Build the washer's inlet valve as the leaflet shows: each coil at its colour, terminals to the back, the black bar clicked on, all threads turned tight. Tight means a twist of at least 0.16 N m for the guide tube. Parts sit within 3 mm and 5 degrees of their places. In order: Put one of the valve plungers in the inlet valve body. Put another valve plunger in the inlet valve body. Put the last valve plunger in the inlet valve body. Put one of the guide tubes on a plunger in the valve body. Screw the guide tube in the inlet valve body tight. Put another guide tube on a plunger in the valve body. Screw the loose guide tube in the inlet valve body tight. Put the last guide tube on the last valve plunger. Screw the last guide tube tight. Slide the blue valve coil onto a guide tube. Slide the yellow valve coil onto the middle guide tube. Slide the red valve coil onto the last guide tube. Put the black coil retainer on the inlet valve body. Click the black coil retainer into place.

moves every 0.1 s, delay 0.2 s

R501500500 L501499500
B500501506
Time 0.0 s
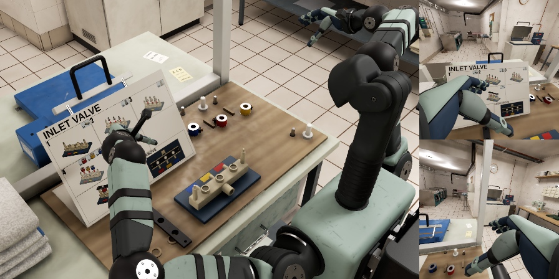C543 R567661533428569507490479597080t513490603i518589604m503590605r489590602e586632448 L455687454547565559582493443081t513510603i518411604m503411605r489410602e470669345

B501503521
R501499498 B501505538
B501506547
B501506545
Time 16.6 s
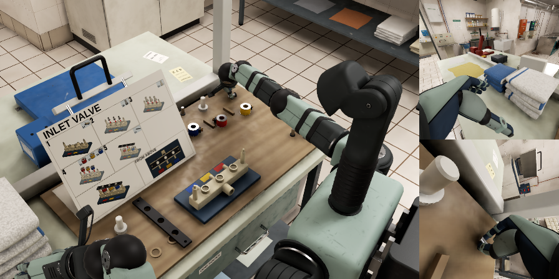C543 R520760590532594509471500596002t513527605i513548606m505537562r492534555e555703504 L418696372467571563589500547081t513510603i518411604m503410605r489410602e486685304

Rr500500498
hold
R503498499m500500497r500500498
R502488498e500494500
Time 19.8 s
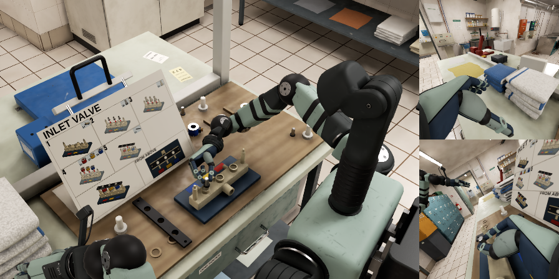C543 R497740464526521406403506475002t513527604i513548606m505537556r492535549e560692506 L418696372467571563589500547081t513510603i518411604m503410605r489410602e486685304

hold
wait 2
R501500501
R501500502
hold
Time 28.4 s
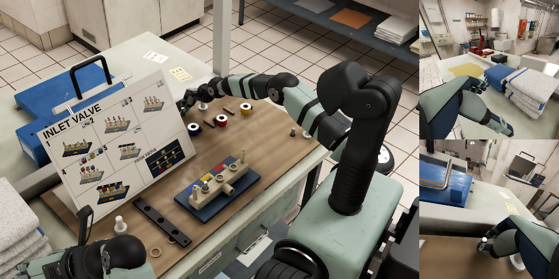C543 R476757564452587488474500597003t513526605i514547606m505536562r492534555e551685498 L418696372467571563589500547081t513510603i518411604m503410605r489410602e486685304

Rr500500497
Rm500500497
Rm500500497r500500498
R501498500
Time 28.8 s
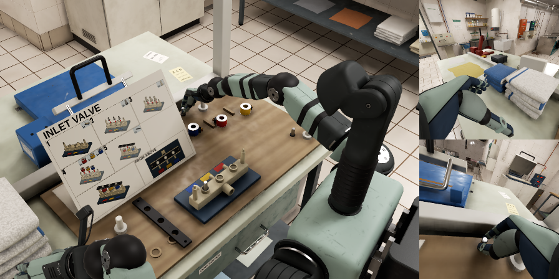C543 R476757564452587488474500597002t512527605i513547606m506536559r492534553e551685498 L418696372467571563589500547081t513510603i518411604m503410605r489410602e486685304

R502488499m500500498r500500498
R503477496
R505474488500495501500
R509478477499489500500m500501498r500501498
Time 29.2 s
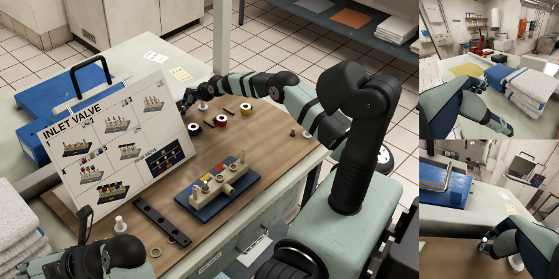C543 R476754564452587488474500597002t512527605i513547606m506536556r492534550e551684498 L418696372467571563589500547081t513510603i518411604m503410605r489410602e486685304

R515483463500482500500
R518485451500477500500
R520485444500474500500
R520485442500473500500e516472490
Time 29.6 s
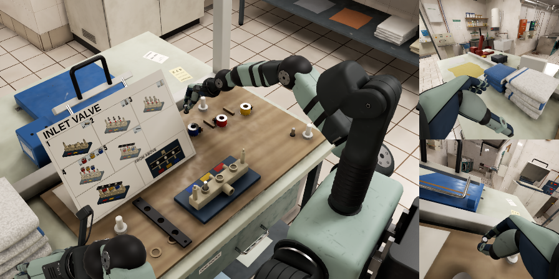C543 R482744548456587476452500587002t512527605i513547606m506537554r492535548e559666495 L418696372467571563589500547081t513510603i518411604m503410605r489410602e486685304

R520487441500473499500
R520489441499473499500
R520490441499472500500
R520491441499472500500
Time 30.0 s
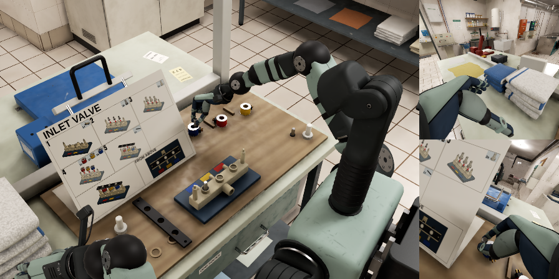C543 R489739525467587463425500566002t512527605i513547606m506537554r492535548e564657491 L418696372467571563589500547081t513510603i518411604m503410605r489410602e486685304

R520493441500472499500
R520494440500472499500
R519495442500473500500
R518496447499475500500
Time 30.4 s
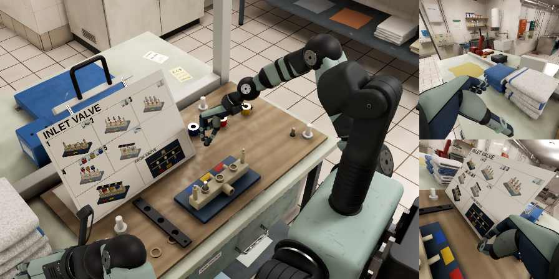C543 R498736500485587453405500530002t513527605i513547606m506537554r492535548e569649486 L418696372467571563589500547081t513510603i518411604m503410605r489410602e486685304

R515498457499479500500
R511502469500484500500
R507508481500491499500
R504513490
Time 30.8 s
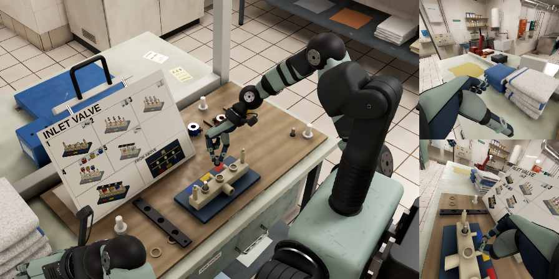C543 R505734479501587450400500497002t513527605i513547606m506537554r492535548e569645481 L418696372467571563589500547081t513510603i518411604m503410605r489410602e486685304

R503513497499499500500
R502510500
R501506501
hold
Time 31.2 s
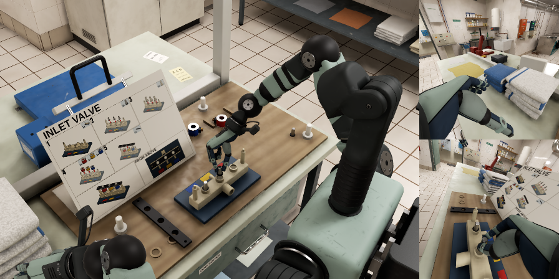C543 R507740475504586450400500491002t513527605i513547606m506537554r492535548e566647482 L418696372467571563589500547081t513510603i518411604m503410605r489410602e486685304

hold
hold
R502501500500500502500
R503502501499500504500
R503502501
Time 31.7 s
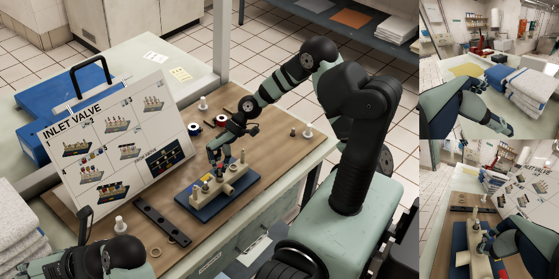C543 R506740475504586450400500492002t513527605i513547606m506537554r492535548e565648482 L418696372467571563589500547081t513510603i518411604m503410605r489410602e486685304

R503501500499501502500
hold
hold
hold
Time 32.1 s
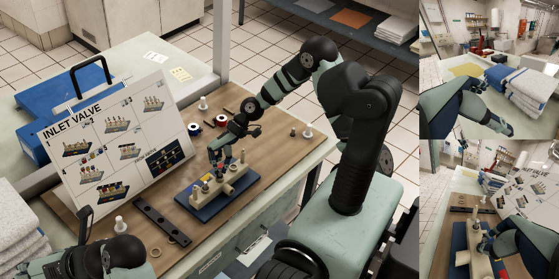C543 R507741475500586449400496492002t513527605i513547606m506537554r492535548e566649484 L418696372467571563589500547081t513510603i518411604m503410605r489410602e486685304

R501501500499499500500
R501503500498499501500
R502504500
R502503500
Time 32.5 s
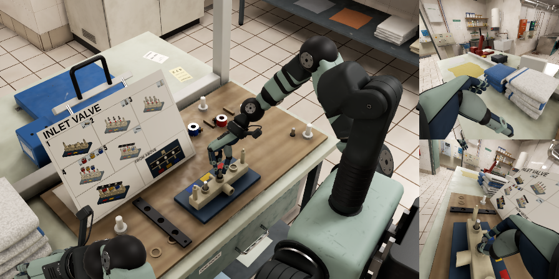C543 R507742474500585447400495492002t513527605i513547606m506537554r492535548e566650485 L418696372467571563588500547081t513510603i518411604m503410605r489410602e486685304

R502503500
hold
R501500500
hold
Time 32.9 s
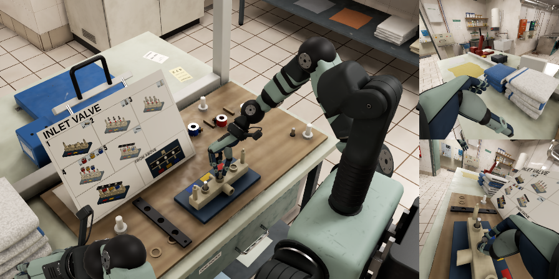C543 R507743474500585447400495492002t513527605i513547606m506537554r492535548e565651486 L418696372467571563589500547081t513510603i518411604m503410605r489410602e486685304

hold
Rt501506499i501493498r500501500
Rt500502499i500498499r500501500
Rt500499500i500501500r500499500
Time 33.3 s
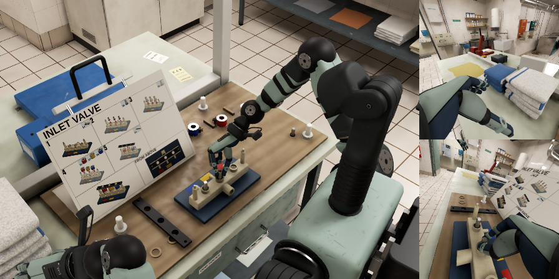C543 R507743474500585447400495492002t512527605i513547606m506537554r492535548e565651486 L418696372467571563589500547081t513510603i518411604m503410605r489410602e486685304

Rr500499500
Ri500501500
Rt500499500i500501500
Rt500497500i499503500
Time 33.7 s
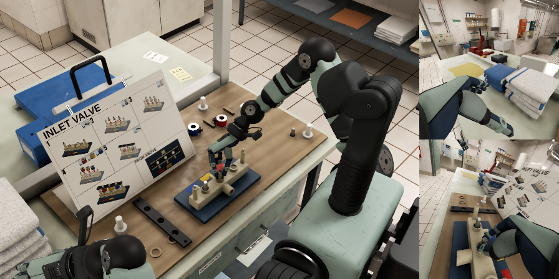C543 R507743474500585447400495492004t512525605i513548606m506537554r492535548e565651486 L418696372467571563589500547081t513510603i518411604m503410605r489410602e486685304

Rt500494500i499507499m500500502r500500502
Rt500492500i499510499m500499504r500499504
Rt501495500i500507499m500500503r500499505
Rt500499500m500500502r500500505
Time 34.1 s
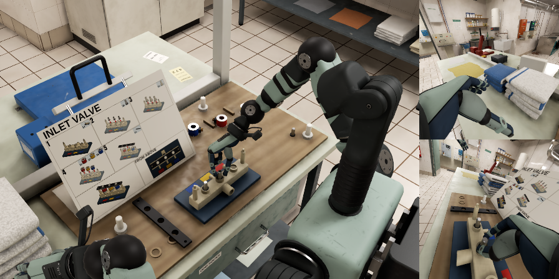C543 R507743474500585447400495492010t512521605i513552606m506537555r492535549e565651486 L418696372467571563589500547081t513510603i518411604m503410605r489410602e486685304

Rt500502500m500500502r500500503
R501498500
R502488502t500502500m500500502r500500501
R504478506t500499500i500502500m500500502
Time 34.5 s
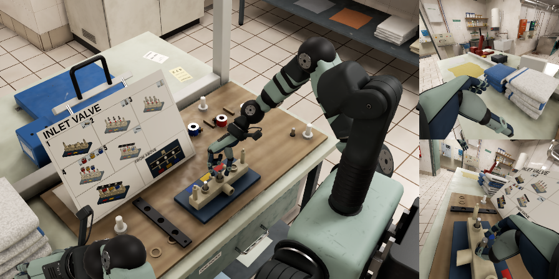C543 R507743474500585447400495492015t512520605i513558605m506537559r492534555e565651486 L418696372467571563589500547081t513510603i518411604m503410605r489410602e486685304

R511476512501503500500t500499500
R519480518502508499500m500500502
R531485527503513499500
R541489536505517498500e530483491
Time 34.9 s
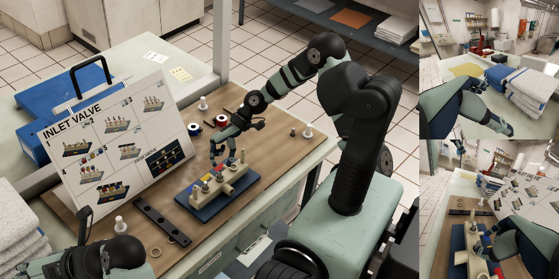C543 R511734479498586449400495497016t512519605i513560605m506536561r492534555e573645483 L418696372467571563589500547081t513510603i518411604m503410605r489410602e486685304

R546491540505519498500e530484489
R547492540505520498500
R548495541505520498500e517491489
R548499541505519497500e496496491
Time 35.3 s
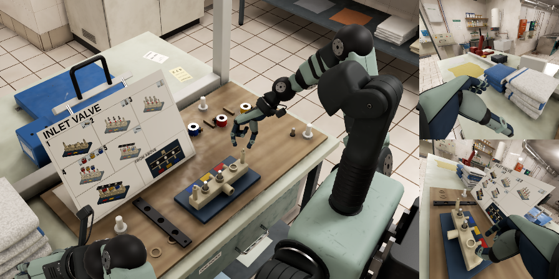C543 R526731494488589456402497521016t512519605i513560605m506536562r492534555e583639480 L418696372467571563589500547081t513510603i518411604m503410605r489410602e486685304

R547504540505519496500e481502497
R545508540505520496500e483506506
R545512540504520496500e497508513
R546515540504519496500e508509517
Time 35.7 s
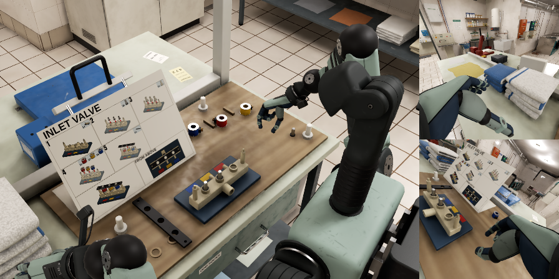C543 R546731512480593468413498549016t512519605i513560605m506536562r492534555e585637477 L418696372467571563589500547081t513510603i518411604m503410605r489410602e486685304

R546517538503519496500e511510519
R543517536503518496500
R535516530503515496500
R527516524503513497500
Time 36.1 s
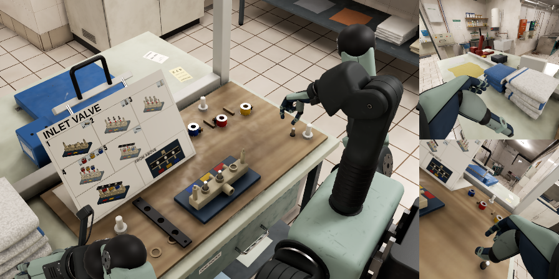C543 R568739531478595480433500574016t512519605i513560605m506536562r492534555e588642486 L419696372467571563589500546081t513510603i518411604m503410605r489410602e486685304

R516518515502508498500
R508520506501504499500
R503516501
R500510499
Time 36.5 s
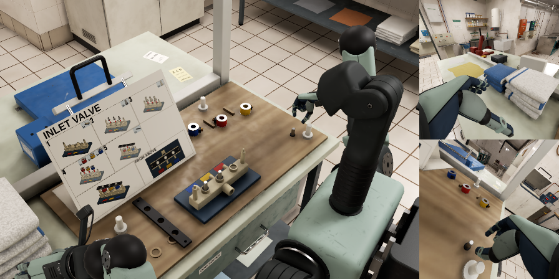C543 R575747539479597485443500582016t512519605i513560605m506536562r492534555e590647492 L418696372467571563589500547081t513510603i518411604m503410605r489410602e486685304

R500505499
R500502499
hold
hold
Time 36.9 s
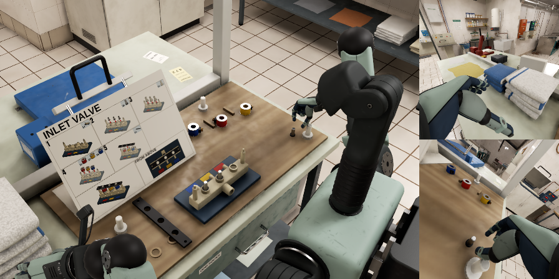C543 R575750538479597485443500582016t512519605i513560605m506536562r492534555e590649494 L418696372467571563589500547081t513510603i518411604m503410605r489410602e486685304

hold
hold
R501500499
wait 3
R497505497
R493510495
R493512495
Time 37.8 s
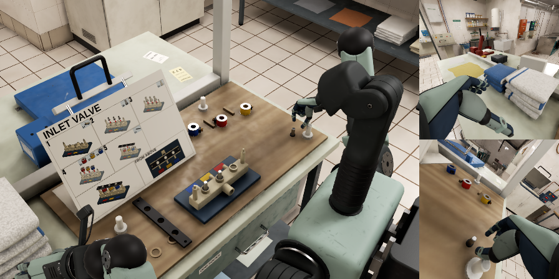C543 R575750538479597485443500582016t512519605i513560605m506536562r492534555e590649494 L418696372467571563589500547081t513510603i518411604m503410605r489410602e486685304

R494511495
R496507496
R499504498
R500503499
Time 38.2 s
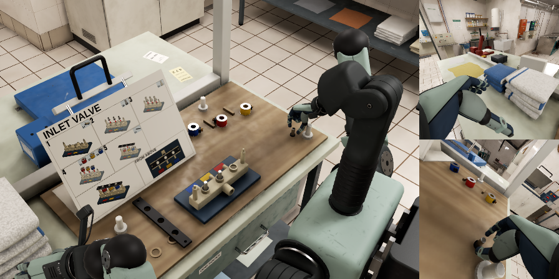C543 R572755536479597485443500582016t512519605i513560605m506536562r492534555e589651496 L418696372467571563589500547081t513510603i518411604m503410605r489410602e486685304

hold
hold
Rt500503500i500499500
Rt500506500i500495500
Rt500506500
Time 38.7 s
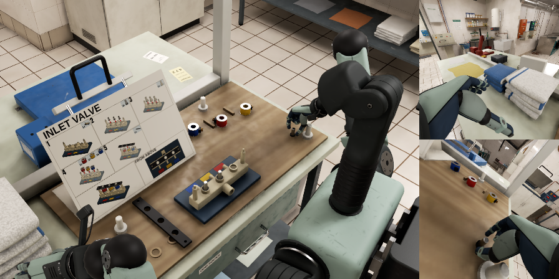C543 R571756536479597485443500582016t512520605i513560605m506536562r492534555e588652497 L418696372467571563589500547081t513510603i518411604m503410605r489410602e486685304

R501500499t500505500i500495500
Rt500505500i500495500
Rt500505500i500495500
Rt500505500i500495500
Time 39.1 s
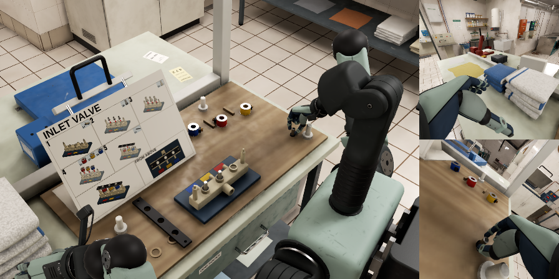C543 R571756536479597485443500582007t513526605i513555605m506536562r492534555e588652497 L418696372467571563589500547081t513510603i518411604m503410605r489410602e486685304

Rt500505500i500495500
Rt500502499i500498499
Rt501506498i501494498m500500499r500500499
Rt501508497i501493497m500500497r500500497
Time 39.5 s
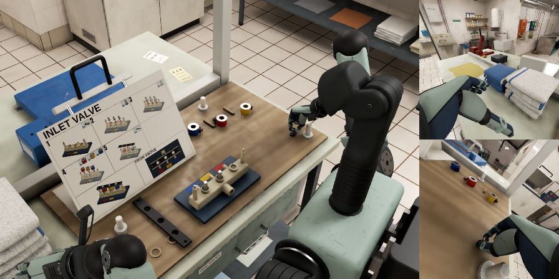C543 R571756536479597485443500582002t513529605i513551606m506537562r492534555e588652497 L418696372467571563589500547081t513510603i518411604m503410605r489410602e486685304

Ri501492498
Rm500500497
Rm500500497r500500498
Rr500500498
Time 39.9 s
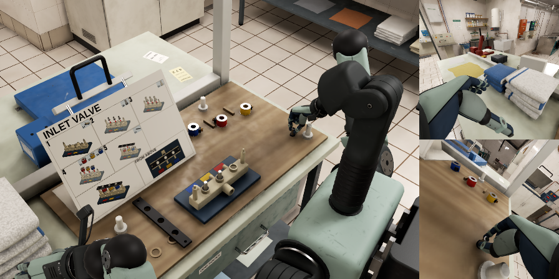C543 R571756536479597485443500582001t513530604i513550606m506537559r492534553e588652497 L418696372467571563589500547081t513510603i518411604m503410605r489410602e486685304

R501497500
R500486499m500500498r500500498
R498475496500498500500
R490471488500493500500
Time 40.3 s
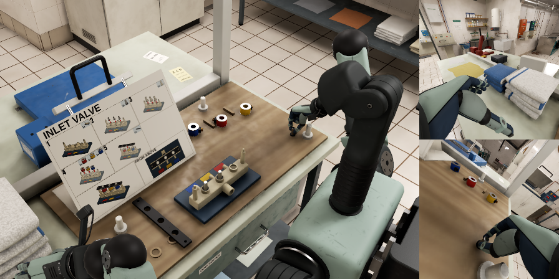C543 R571754536479597485443500582001t513530605i513550606m506537556r492534550e588650495 L418696372467571563589500547081t513510603i518411604m503410605r489410602e486685304

R480472480500486500500m500501499r500501499
R468473470500478500500
R459472462500473500500
R456473458500471500500
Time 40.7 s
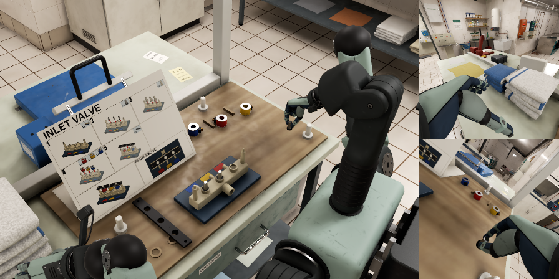C543 R563742528482597482428500569001t513530604i513550606m506538555r492535549e584642485 L418696372467571563588500547081t513510603i518411604m503410605r489410602e486685304

R456474457500471500500
R455475457499470500500e479493474
R455478457499470500500
R455481457499470500500
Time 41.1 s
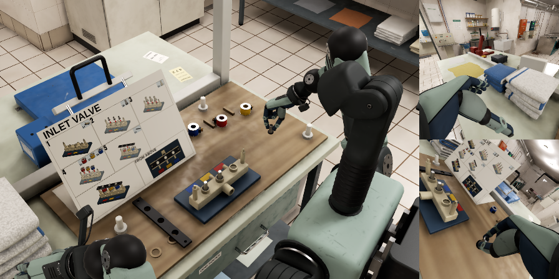C543 R543731509492597476405500531001t513530604i513550606m506538555r492535549e576637472 L418696372467571563588500547081t513510603i518411604m503410605r489410602e486685304

R456483458500471501500
R463489465500474501500
R472498473499478501500
R480511481499486501500
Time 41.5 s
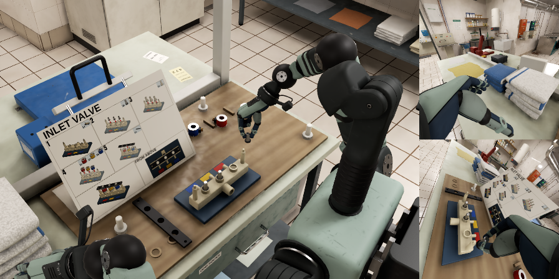C543 R524724491503597475401501489001t513530604i513550606m506538555r492535549e569637465 L418696372467571563588500547081t513510603i518411604m503410605r489410602e486685304

R487522487500493501500
R494530493500497500500
R499532497
R502525500
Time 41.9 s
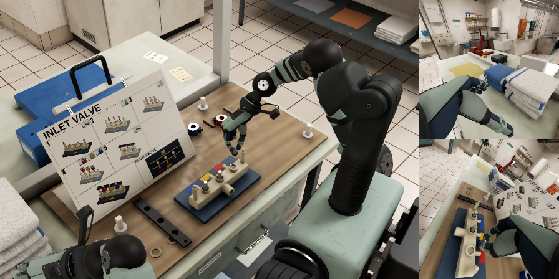C543 R518732485507597475403500474001t513530604i513550606m506538555r492535549e561642467 L418696372467571563589500547081t513510603i518411604m503410605r489410602e486685304

R502514501
R502507500
hold
R501501500
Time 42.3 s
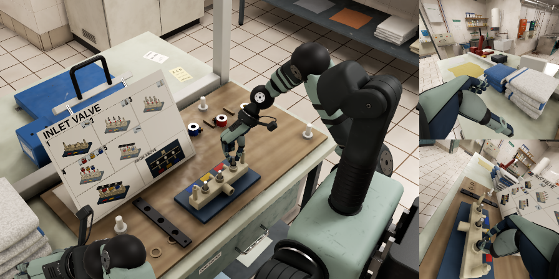C543 R518740485507597475403500474001t513530604i513550606m506538555r492535549e558645470 L418696372467571563589500547081t513510603i518411604m503410605r489410602e486685304

hold
hold
hold
R502499500
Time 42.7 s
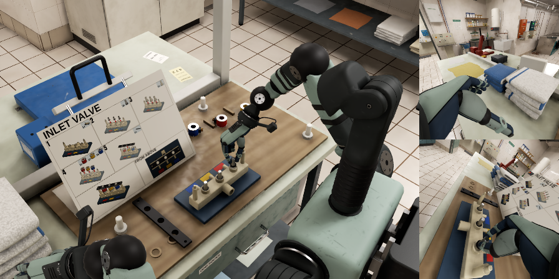C543 R517740485507597475403500474001t513530604i513550606m506538555r492535549e558646470 L418696372467571563589500547081t513510603i518411604m503410605r489410602e486685304

hold
R502499500
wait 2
R503500501500500503500
R504501501500500505500
R504501501499500504500
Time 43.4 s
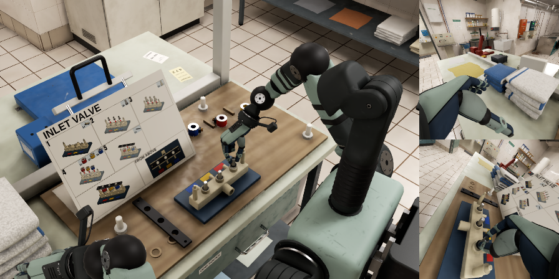C543 R518740485507597475403500474001t513530604i513550606m506538555r492535549e558646471 L418696372467571563589500547081t513510603i518411604m503410605r489410602e486685304

R503501500499500502500e498503503
hold
R501500500500500501500
hold
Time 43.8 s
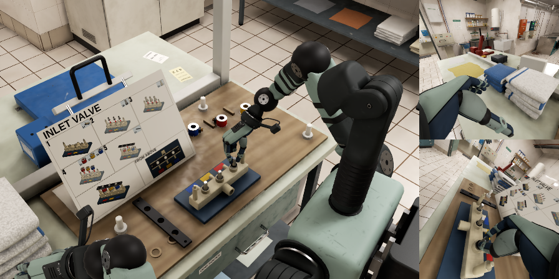C543 R519741485502597474403495474001t513530604i513550606m506538555r492535549e558646472 L418696372467571563589500547081t513510603i518411604m503410605r489410602e486685304

hold
hold
R501501500
R500504500500500499500
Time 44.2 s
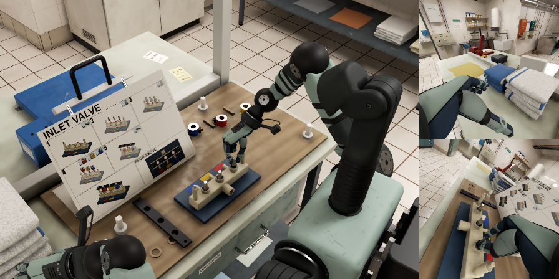C543 R518741485501597474403494474001t513530604i513550606m506538555r492535549e558646473 L418696372467571563589500547081t513510603i518411604m503410605r489410602e486685304

R501505500
R501504500
R502502500
hold
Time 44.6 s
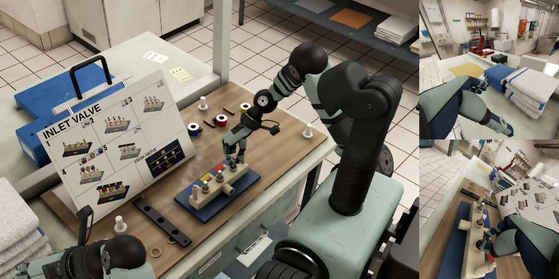C543 R518742485502597474403495474001t513530604i513550606m506538555r492535549e557647473 L418696372467571563589500547081t513510603i518411604m503410605r489410602e486685304

R502500500
hold
hold
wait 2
R501500501
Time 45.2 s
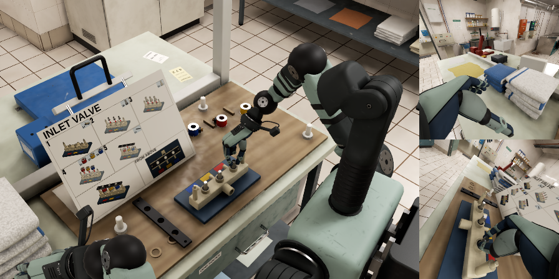C543 R518743485502597474403495474001t513530604i513550606m506538555r492535549e557648473 L418696372467571563589500547081t513510603i518411604m503410605r489410602e486685304

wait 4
Li501500500r500507501
Lm501500500r500532497
Li502500500m502500500r501553476
Lr502546460
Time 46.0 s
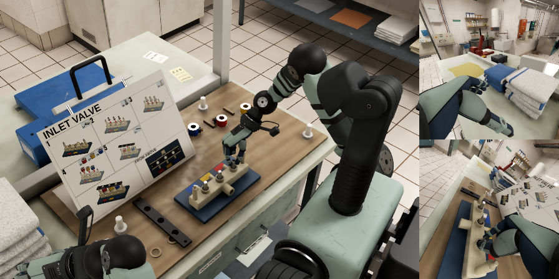C543 R518743485502597474403495474001t513530604i513550606m506538555r492535549e557648473 L418696372467571563589500547081t513510603i518411604m503410605r489415603e486685304

Lr501522459
hold
Lr501499491
Lr500500497
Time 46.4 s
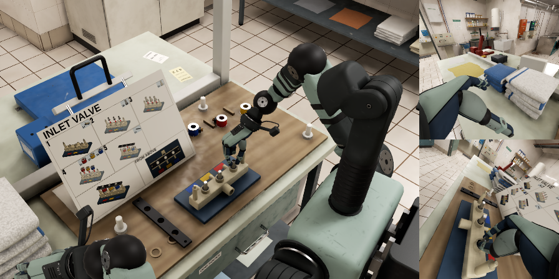C543 R518743485502597474403495474001t513530604i513550606m506538555r492535549e557648473 L418696372467571563589500547081t513510603i520411604m505411605r491467561e486685304

Rt500503499i501496499
Rt499500500i500499500 Lr500500499
Rt500499500i500501500
hold
Rt501499500i500501500
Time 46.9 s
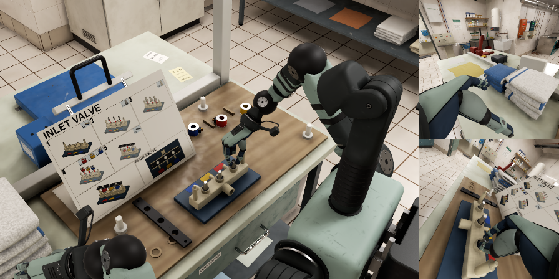C543 R518743485502597474403495474003t512528605i513551606m506538555r492535549e557648473 L418696372467571563589500547081t513511603i520411604m505411605r492466556e486685304

Ri500501500
Rt500495500i499505500
Rt500493500i500507500m500499503r500499503
Ri500505500r500499505
hold
Rm499500505r500500503
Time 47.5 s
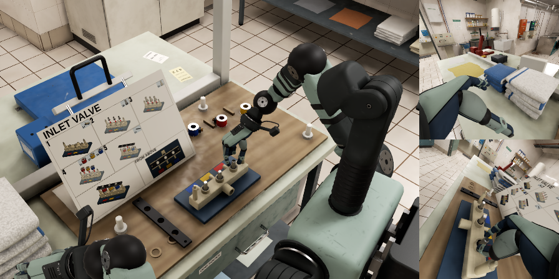C543 R518743485502597474403495474011t513523605i513557606m506537556r492534550e557648473 L418696372467571563589500547081t513511603i520411604m505411605r492466555e486685304

Rr500500502
Rm500500502
Rm500500502
L503501505498503501500t500497501i500506501m500503500
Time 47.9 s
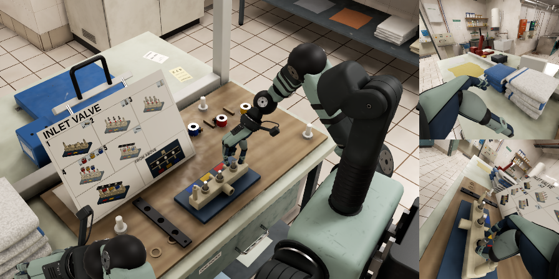C543 R518743485502597474403495474013t513521605i513558606m505537561r492534555e557648473 L418696372467571563589500547081t513511603i520411604m505411605r492466555e486685304

L506506514495508501500t500493501i500510501m500507500
R502493501 L509512527490514502500t500490501i500511501m500510500
R502480503 L512518539486520502500t500489500i500510500m500511500
R505473506499504500500 L514521546484524502500t500490500i500510500m500511500
